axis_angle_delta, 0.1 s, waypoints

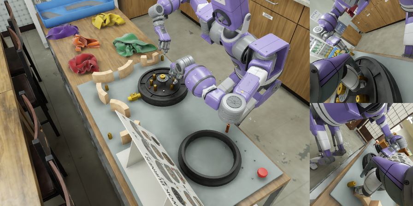R 315 -324 81, 26 3 -97, -9 100 0, 18, tips 15 24 125, 15 70 125, 6 43 74, -10 40 66. L 385 -80 63, 22 -14 -96, 46 89 -3, 3, tips 14 -33 124, 16 -58 125, 7 -45 63, -10 -43 56. Base. Camera 934 775 967, -31 -62 -73, -87 49 -4

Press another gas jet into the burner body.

right position: 0.1 -0.1 -0.1; rotation: -0.15 0.11 -0.98 0.8; gripper: 1.9; thumb: 0.0 -0.1 0.0; index: 0.0 0.0 0.0; middle: 0.0 0.0 0.0; ring: 0.0 0.0 0.0
left position: 0.1 0.1 -0.4; rotation: 0.81 0.58 -0.09 0.8; gripper: 0.0; thumb: 0.6 -4.0 -2.1; index: 0.9 3.9 -2.4; middle: 0.0 0.0 0.0; ring: 0.0 0.1 0.0
base: 0.0 0.0 -0.1
